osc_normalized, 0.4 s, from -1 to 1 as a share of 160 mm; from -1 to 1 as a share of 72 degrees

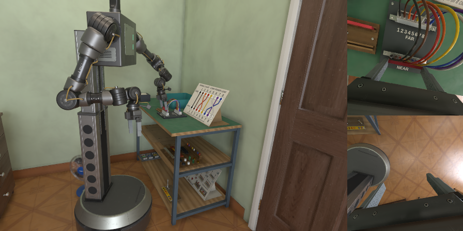R 224 -274 864, 11 -19 -98, 56 -80 22, 110. L 324 341 857, 19 10 -98, 46 -89 0, 87. Base. Camera 459 -1265 1265, -3 96 -28, 100 5 5

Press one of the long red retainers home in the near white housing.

[0.000, 0.000, 0.000, 0.000, 0.000, 0.000, -1.00, 0.011, -0.001, -0.058, -0.006, -0.003, -0.007, -0.40, 0.000, 0.000, 0.000]
